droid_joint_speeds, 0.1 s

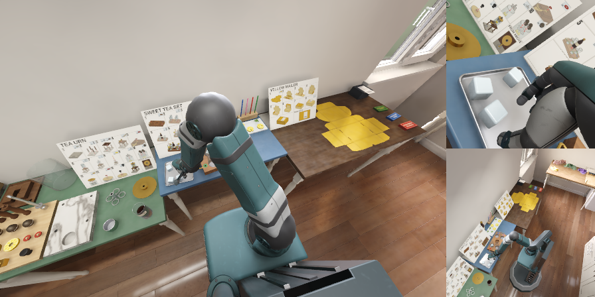R joints -35 34 129 -20 4, 442 290 66, -1 4 -100, 85 53 1, 29, tips 15 16 125, 15 77 126, 6 43 74. Torso joints 674. Base. Head -13 53. Camera 13 157 798, 59 -14 -80, -23 -97 0

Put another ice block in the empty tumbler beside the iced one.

[-0.10, 0.08, -0.07, 0.05, -0.15, 0.69, 0.000, 0.000, 0.000, 0.000, 0.000, 0.000, 0.000, 0.000, 0.000, 0.000, 0.000, 0.000, 0.00, 0.00, 0.00]
